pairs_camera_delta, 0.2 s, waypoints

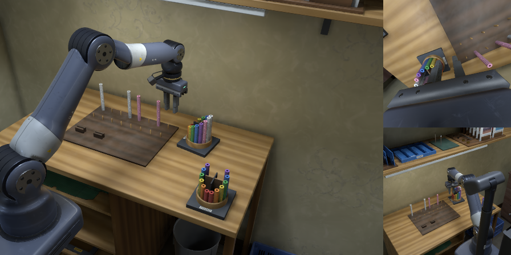R -77 -73 1304, -5 84 55, -82 -34 45, 28. Base. Camera 831, 5 -83 -55

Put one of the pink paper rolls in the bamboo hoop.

position x=-22 y=-28 z=+38 rotation rx=+0.7 ry=-2.6 rz=-1.4 | base forward=+0 left=+0 turn_left=+0.0
